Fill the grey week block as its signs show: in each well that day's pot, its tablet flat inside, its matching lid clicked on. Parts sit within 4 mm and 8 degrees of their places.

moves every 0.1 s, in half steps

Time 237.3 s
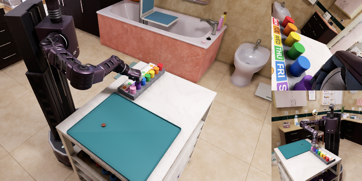C542 R507681474520598503597479513000t518537568i514541605m505537562r492534555l481533550e450622410

R495506502e500490500
R496496503e500484500
R496486500
R491478491
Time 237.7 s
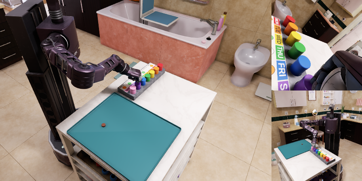C542 R506680474518598502598482513000t518537568i514543605m505537562r492534555l481533550e450620410

R483476480i500497499
R475484462
R467496451
R472510458i500499500
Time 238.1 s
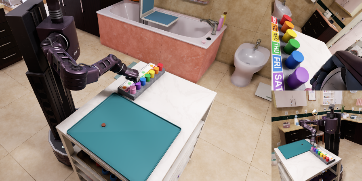C542 R502677467518598502598482513000t518537568i514541605m505537562r492534555l481533550e442619404

R482520477
R495528493
R498532499
R499530502
